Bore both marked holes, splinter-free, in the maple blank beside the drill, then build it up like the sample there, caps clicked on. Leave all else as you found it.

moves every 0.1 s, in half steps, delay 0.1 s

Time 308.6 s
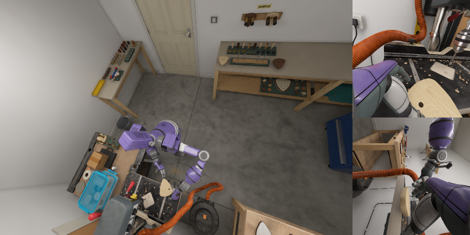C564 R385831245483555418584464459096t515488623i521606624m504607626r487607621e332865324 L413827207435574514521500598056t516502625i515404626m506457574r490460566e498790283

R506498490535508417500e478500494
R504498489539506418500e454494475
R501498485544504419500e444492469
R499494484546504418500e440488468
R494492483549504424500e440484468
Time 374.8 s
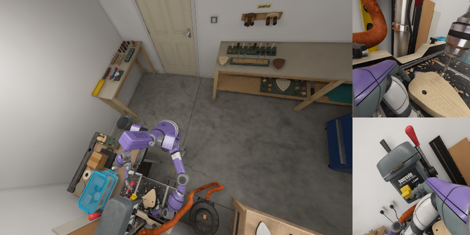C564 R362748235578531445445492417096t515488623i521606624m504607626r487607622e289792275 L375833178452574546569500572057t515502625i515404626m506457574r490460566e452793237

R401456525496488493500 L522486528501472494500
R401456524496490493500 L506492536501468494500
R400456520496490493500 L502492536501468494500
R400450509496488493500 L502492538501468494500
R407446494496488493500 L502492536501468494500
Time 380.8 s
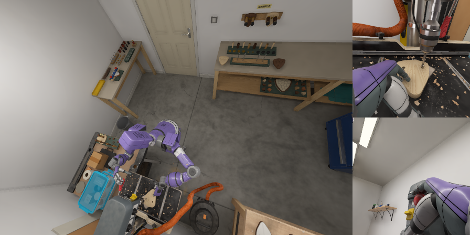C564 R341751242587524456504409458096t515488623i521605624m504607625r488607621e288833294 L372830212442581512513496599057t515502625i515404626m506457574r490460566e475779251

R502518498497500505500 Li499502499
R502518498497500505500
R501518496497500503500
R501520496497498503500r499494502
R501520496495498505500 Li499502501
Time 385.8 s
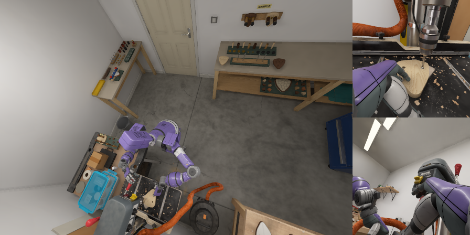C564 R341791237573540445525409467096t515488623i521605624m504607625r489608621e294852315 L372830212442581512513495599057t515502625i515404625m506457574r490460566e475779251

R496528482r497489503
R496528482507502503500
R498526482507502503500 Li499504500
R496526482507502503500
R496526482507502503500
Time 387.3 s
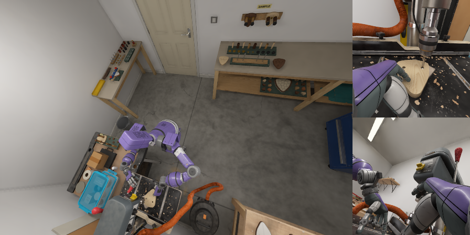C564 R339804229567546441531411466096t515488623i521605624m504607625r488606622e297854317 L372830212442581511513495599056t515502625i515405626m506457574r490460566e475779251

R491526477r496491503
R491524479506502501500
R491520479506502501500r495491503
R494518481508502500500
R494518481508502500500
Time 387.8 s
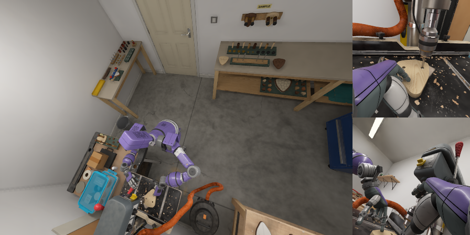C564 R338807226564548440533412465096t515488623i521605624m504607625r488606622e297854316 L372830212442581511513495599056t515502625i515405626m506457574r490460566e475778251

R492518481r495492502
R492518481506502501500 Li500501500
R492518481
R492516481r496493502 Li499500500
R492516481508502498500r496494502 Li499500500
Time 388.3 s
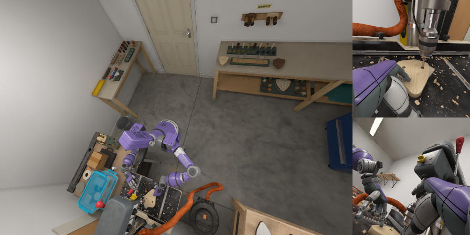C564 R337810223563550440535413464096t515488623i521605624m504607625r487605622e297854315 L372830212442581511513495599056t515502625i515405625m506457574r490460566e475779251

R492516481508504500500r496494501
R492516481r496495501
R492516481506502501500
R490514482
R490514482506502499500r496496502
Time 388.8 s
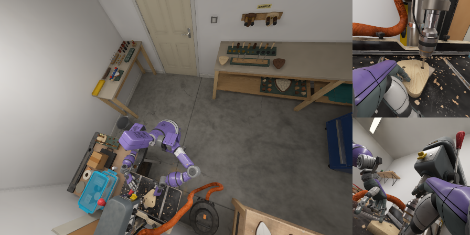C564 R336812221561551440536414463096t515488623i521605624m504607625r487605622e297853315 L372830212442581512513495599056t515502625i515405626m506457574r490460566e475778251

R492514481506504499500
R492514481506504501500
R490512482r496496501
R490512482
R490512482506502499500 Li500499500
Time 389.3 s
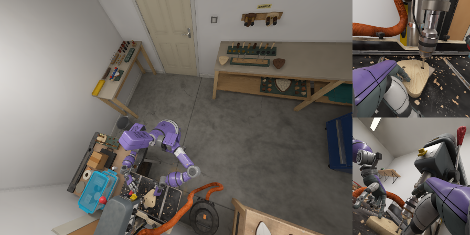C564 R335814219560553440537415462096t515488623i521605624m504607625r488606622e297853313 L372830212442581512513495599056t515502625i515405626m506457574r490460566e475778251

R490512482
R490510484506504499500
Rr495497501
R494506491 Li499500499
hold
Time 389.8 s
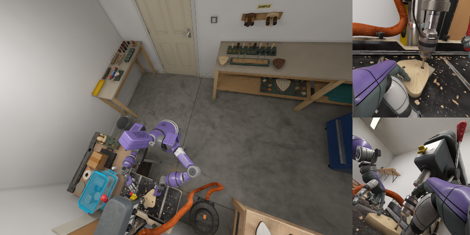C564 R334815217559554439537416461096t515488623i521605624m504607625r488606622e297853313 L372830212442581512513495599057t515502625i515404626m506457574r490460566e475779251

hold
Rr495498501
hold
hold
hold
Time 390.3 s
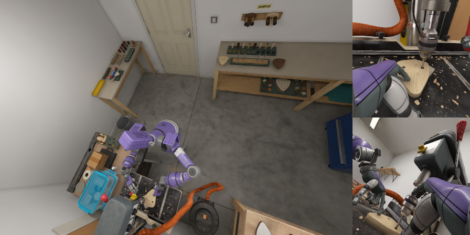C564 R334815217559554440537416461096t515488623i521605624m504607625r487607622e297853313 L372830212442581512513495599057t515502625i515404625m506457574r490460566e475778251

hold
Rr496498500 Li498500501
hold
Rr497498500
hold
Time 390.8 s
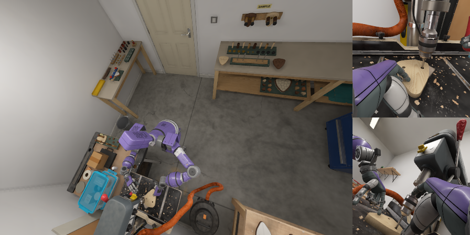C564 R335815217559554440537416461096t515488623i521605624m504607625r486606622e297853312 L372830212442581512513495599057t515502625i515405626m506457574r490460566e475778251

hold
hold
Rr498499501 Li499499499
hold
Rr498499501
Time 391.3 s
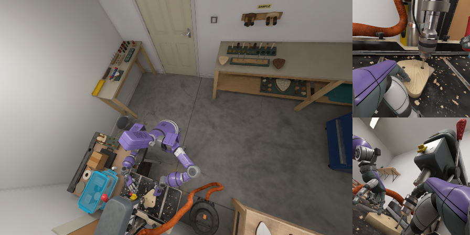C564 R334815217559554440537416461096t515488623i521605624m504607625r487606621e297853312 L372830212442581512513495599056t515502625i515405626m506457574r490460566e475778251

R492504493
R492506490502502500500
R491506488
R491506488504502499500
R493506485504502499500
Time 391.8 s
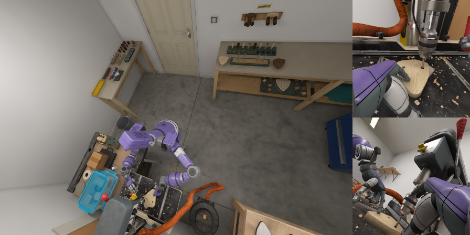C564 R334816216558554440538416461096t515488623i521605624m504607625r487607622e297852312 L372830212442581512514495599057t515502625i515405625m506457574r490460566e475778251

R491506486 Li500499500
R491506486502502500500
R491508486504504501500r497498500
R490508484
R490506484
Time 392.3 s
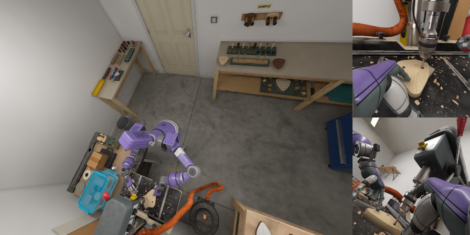C564 R333817214557556440539417460096t515488623i521605624m504607625r488607622e297852311 L372830212442581512513495599057t515502625i515404625m506457574r490460566e475779251

R493506487502502500500r496498501 Li499499500
R494504491
hold
hold
hold
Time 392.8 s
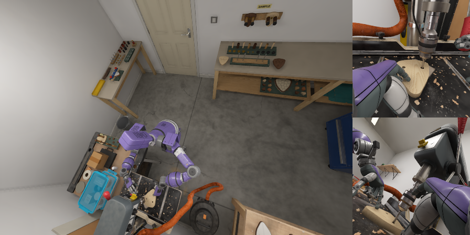C564 R333817212556556439539417460096t515488623i521605624m504607625r488607621e297851310 L372830212442581512513495599057t515502625i515404626m506457574r490460566e475778251

Li499500499
Rr496498501
hold
Rr496498501
hold
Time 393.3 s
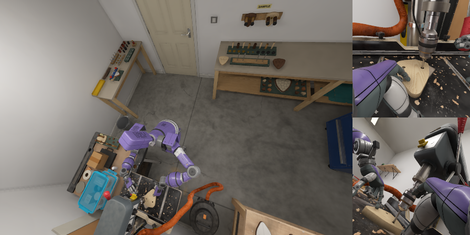C564 R333817212556556439539417460096t515488623i521605624m504607625r488607622e297851310 L372830212442581512513495599057t515502625i515404625m506457574r490460566e475779251

Rr496498500
hold
Li499500501
R493502495
hold
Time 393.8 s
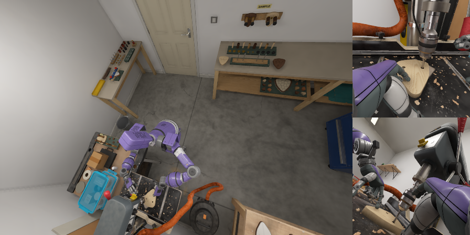C564 R333818212556556440539417460096t515488623i521605624m504607625r486606621e297851310 L372830212442581512513495599057t515502625i515404625m506457574r490460566e475778251

hold
Rr498499501
hold
Li498500499
hold
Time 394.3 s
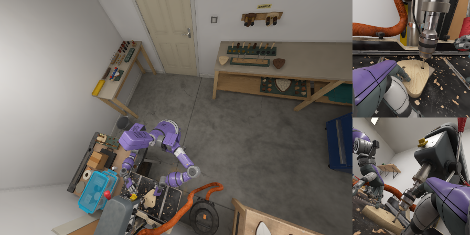C564 R333818212556557440539418460096t515488623i521605624m504607625r487607622e297851310 L372830212442581512513495599057t515502625i515404626m506457574r490460566e475778251

hold
Rr498498500
Li499500500
hold
Rr498499501
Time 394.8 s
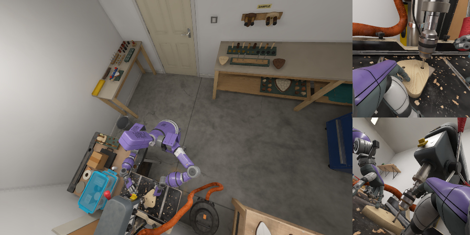C564 R333818212556557440539418459096t515488623i521605624m504607625r487607621e297851310 L372830212442581512514495599057t515502625i515404625m506457574r490460566e475778251

hold
hold
Rr498498501
hold
hold
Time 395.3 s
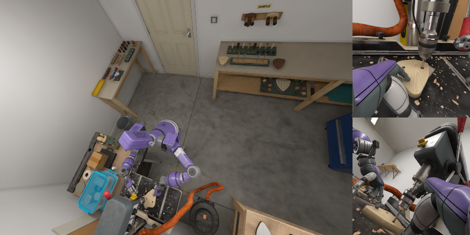C564 R333818212556556440539417459096t515488623i521605624m504607625r487607622e297851310 L372830212442581512514495599057t515502625i515404625m506457574r490460566e475778251

hold
hold
Rr499498500
hold
Rr498498500
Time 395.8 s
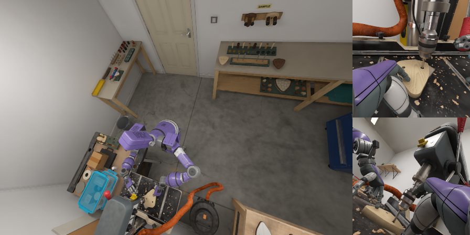C564 R333818212556556440539417459096t515488623i521605624m504607625r488607622e297851310 L372830212442581512514495599057t515502625i515404625m506457574r490460566e475778251

Rr498498500
hold
hold
Rr497499501
hold
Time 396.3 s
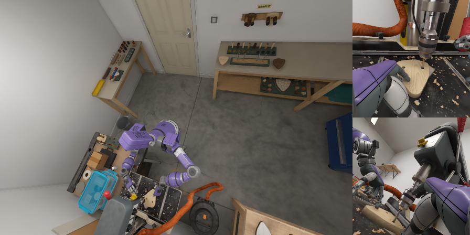C564 R333818212556557440539418459096t515488623i521605624m504607625r488606621e297851310 L372830212442581512514495599057t515502625i515404625m506457574r490460566e475778251

hold
Li500501501
hold
hold
Rr497498501 Li499500500
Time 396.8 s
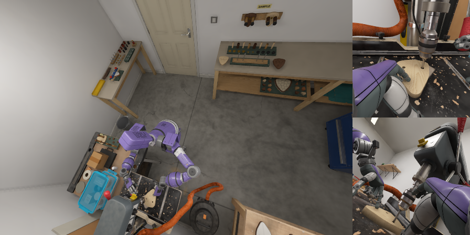C564 R333818212556556440539417459096t515488623i521605624m504607625r488607621e297851310 L372830212442581512513495599057t515502625i515405626m506457574r490460566e475778251

hold
Li499500499
hold
hold
hold
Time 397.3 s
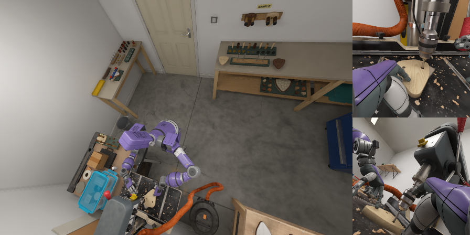C564 R333818212556556440539417459096t515488623i521605624m504607625r488607622e297851310 L372830212442581512513495599057t515502625i515404625m506457574r490460566e475779251

hold
hold
hold
hold
hold
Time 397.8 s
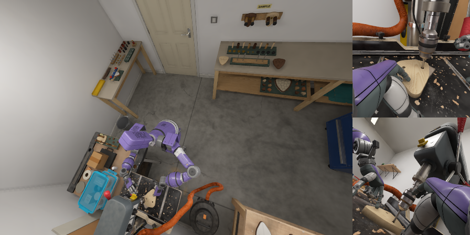C564 R333818212556556440539417459096t515488623i521605624m504607625r488607622e297851310 L372830212442581512513495599057t515502625i515404625m506457574r490460566e475779251

Li498500500
hold
hold
hold
Rr497497500
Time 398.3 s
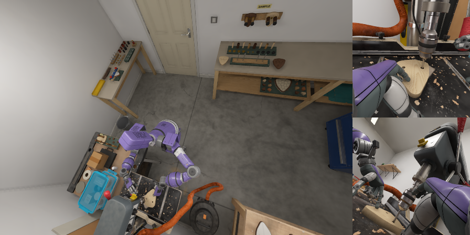C564 R333818212556556440539417459096t515488623i521605624m504607625r488607622e297851310 L372830212442581512513495599057t515502625i515404625m506457574r490460566e475778251

hold
Rr497498500
hold
hold
hold
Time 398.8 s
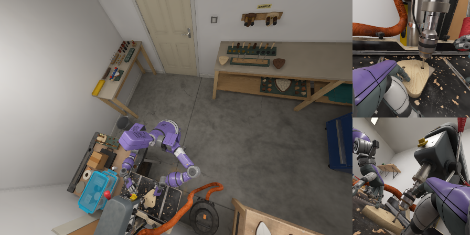C564 R333818212556557440539418459096t515488623i521605624m504607625r487606621e297851310 L372830212442581512514495599057t515502625i515404625m506457574r490460566e475778251

Li499500500
Rr497499501
hold
hold
Rr498499501
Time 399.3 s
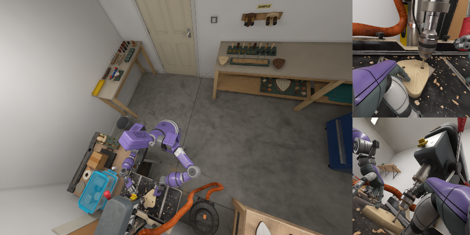C564 R333818212556557440539418459096t515488623i521605624m504607625r487607621e297851310 L372830212442581512514495599057t515502625i515404625m506457574r490460566e475778251

hold
hold
hold
hold
hold
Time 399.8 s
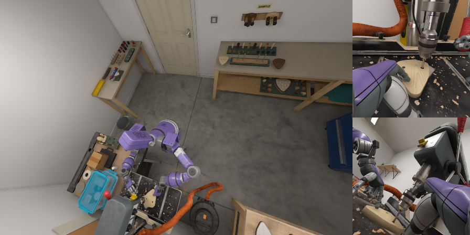C564 R333818212556556440539417459096t515488623i521605624m504607625r487608622e297851310 L372830212442581512513495599057t515502625i515404625m506457574r490460566e475778251

Rr498497500 Li499501500
hold
hold
hold
hold
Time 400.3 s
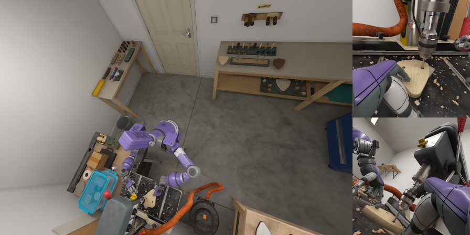C564 R333818212556557440539418459096t515488623i521605624m504607625r488606621e297851310 L372830212442581512513495599057t515502625i515405625m506457574r490460566e475778251

hold
Rr497499501
hold
hold
hold
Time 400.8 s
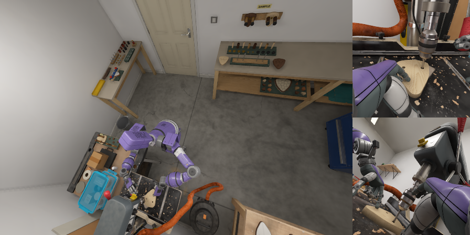C564 R333818212556557440539418459096t515488623i521605624m504607625r487607621e297851310 L372830212442581512513495599057t515502625i515405625m506457574r490460566e475778251

hold
hold
hold
hold
Li499500500
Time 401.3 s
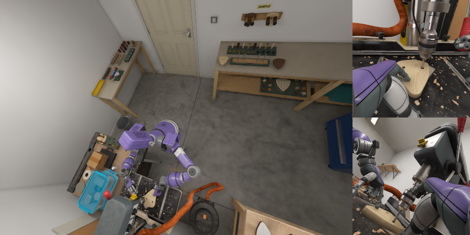C564 R333818212556556440539417459096t515488623i521605624m504607625r487607622e297851310 L372830212442581512513495599057t515502625i515405625m506457574r490460566e475778251

Rr498498501
hold
hold
hold
hold
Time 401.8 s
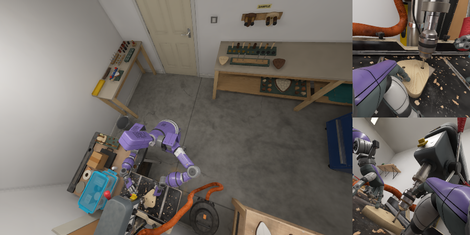C564 R333818212556556440539417459096t515488623i521605624m504607625r488607622e297851310 L372830212442581512513495599057t515502625i515404625m506457574r490460566e475778251

hold
Li499500500
Li499500500
Rr498498500 Li500500499
Li500500499
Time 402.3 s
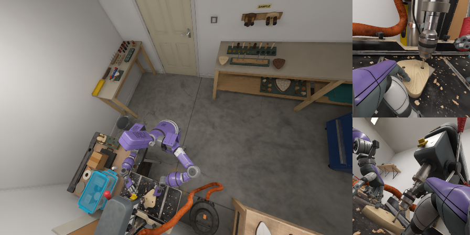C564 R333818212556556440539417459096t515488623i521605624m504607625r488607622e297851310 L372830212442581512513495599057t515502625i515404626m506457574r490460566e475778251

hold
Li499500501
hold
hold
hold
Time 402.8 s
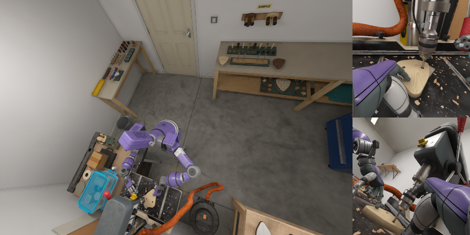C564 R333818212556557440539417459096t515488623i521605624m504607625r488607621e297851310 L372830212442581512513495599057t515502625i515404626m506457574r490460566e475778251

hold
hold
Rr497499501 Li499500499
hold
hold
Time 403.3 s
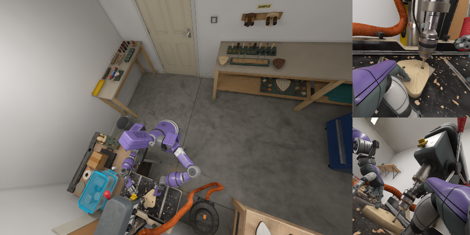C564 R333818212556556440539417459096t515488623i521605624m504607625r488607621e297851310 L372830212442581512513495599057t515502625i515404626m506457574r490460566e475778251

hold
hold
R494502491r497498501
R494504489502502500500
R492504491r497497500
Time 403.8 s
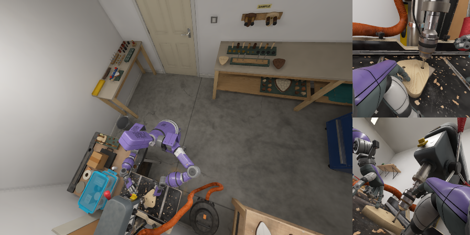C564 R332818212556556440539417459096t515488623i521605624m504607625r487607622e297851310 L372830212442581512513495599057t515502625i515404625m506457574r490460566e475779251

hold
R495502495
R496500499 Li498501501
R501490516503500493500
R510480537500498490500r498499501
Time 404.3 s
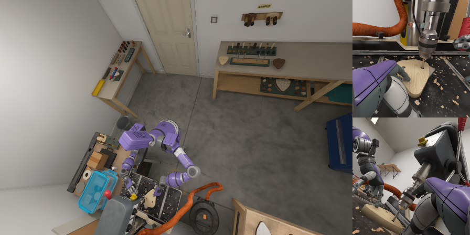C564 R332818211556557440540418459096t515488623i521605624m504607625r487606621e297851309 L372830212442581512513495599057t515502625i515404625m506457574r490460566e475778251

R513472548499496488500
R513466550499496488500
R513462548499496486500 Li499500499
R512460546499496486500
R511456543499494486500
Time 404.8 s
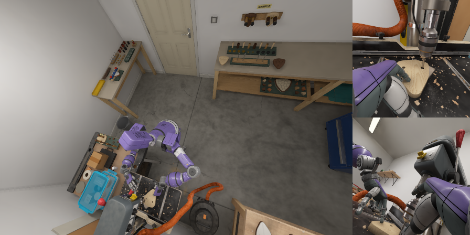C564 R337810223563551441534414462096t515488623i521605624m504607625r487607622e296853315 L372830212442581512513496599057t515502625i515405626m506457574r490460566e475778251

R511452541499494488500r499499501
R510448539501494487500
R508446535501494487500
R506444529501494485500r499498500e499496488
R506440527499494486500
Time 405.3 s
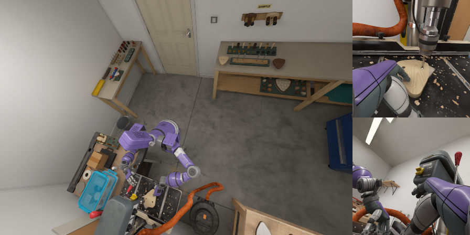C564 R340798234571544445528411464096t515488623i521605624m504607625r487608622e295853317 L372830212442581512513495599057t515502625i515404625m506457574r490460566e475779251

R505438523499494488500r499498500
R504436520501494487500
R503436516501494487500
R501436512501494487500
R499434506501494487500r500498501
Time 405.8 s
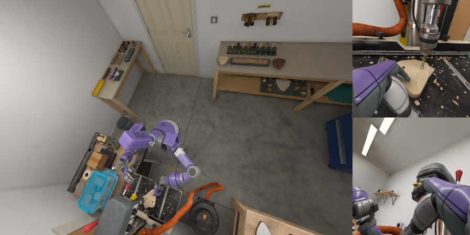C564 R343781240578536449520408466096t515488623i521605624m504607625r487607621e292849310 L372830212442581512513495599057t515502625i515404625m506457574r490460566e475779251

R496432501501494485500
R495432497501494485500
R493434495503494487500 Li500501501
R491430496509496486500e491460459
R492428500515498484500
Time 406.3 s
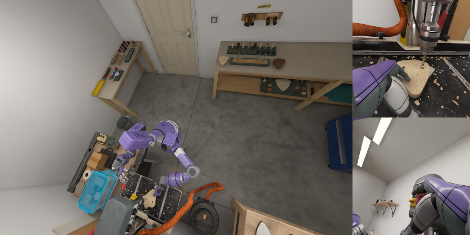C564 R342761241585527455511407465096t515488623i521605624m504607625r487607622e289838298 L372830212442581512513495599057t515502625i515405626m506457574r490460566e475779251

R492424500520502481500 Li499500500
R491426498524504480500
R490424494526504480500r500497500
R491424488527504482500 Li499499499
R493428479527504482500
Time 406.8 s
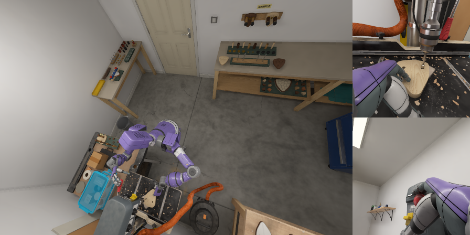C564 R340743241588523459498414449096t515488623i521605624m504607625r487607622e284825291 L372830212442581511513495599056t515502625i515405626m506457574r490460566e475779251

R490430472527504482500r501497501
R488434466527502482500
R488436462527502482500
R487440458527504484500
R486444454527504484500r500498501
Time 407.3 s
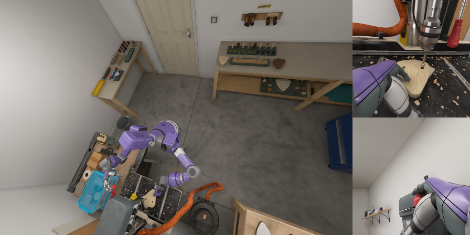C564 R338725234591519462485430430096t515488623i521605624m504607625r488607622e283807282 L372830212442581512513495599057t515502625i515404625m506457574r490460566e475779251

R483446448529502483500
R482452447529502483500
R481458443529502483500
R481462439529502483500
R480468437530502485500r500498500
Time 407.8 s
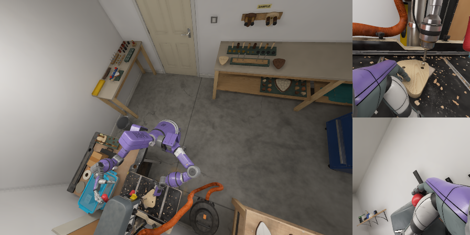C564 R334711221593515466476453415096t515488623i521605624m504607625r488607622e286789277 L372830212442581512513495599057t515502625i515404625m506457574r490460566e475779251

R480474435530500485500m500499500
R479480433530500485500
R479486431530502485500
R479494431528502486500r500501500
R480502437522500489500
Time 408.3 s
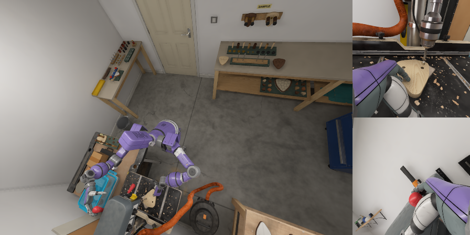C564 R329704205595511469472480406096t515488623i522607623m504606625r488605622e293773275 L372830212442581512513495599057t515502625i515404625m506457574r490460566e475778251

R487504458513500493500
Ri499498501r500501500
hold
Ri500499500
Li499500501
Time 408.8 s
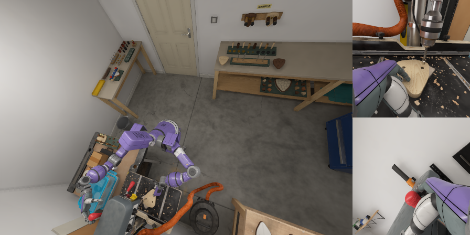C564 R326704196595509471471491405096t515488623i521607624m504606625r488607622e297765275 L372830212442581512513495599057t515502625i515404625m506457574r490460566e475779251

hold
hold
hold
Ri500501500 Li499499499
hold
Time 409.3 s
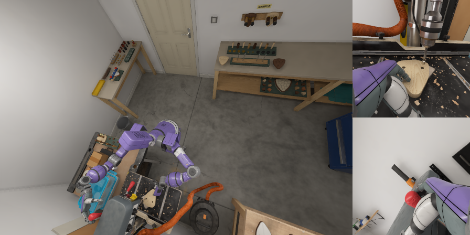C564 R326704196595509471471491405096t515488623i521605624m504606625r488607622e297766275 L372830212442581511513495599057t515502625i515405626m506457574r490460566e475778251

hold
hold
hold
hold
hold
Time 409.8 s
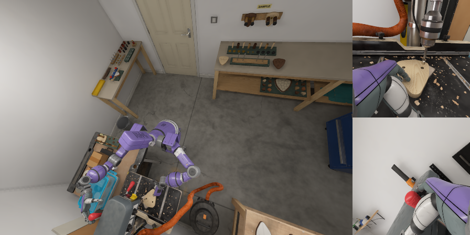C564 R326704196595509470471491405096t515488623i521606624m504606625r488607622e297766275 L372830212442581512513495599057t515502625i515404626m506457574r490460566e475779251

hold
Li499500499
hold
hold
hold
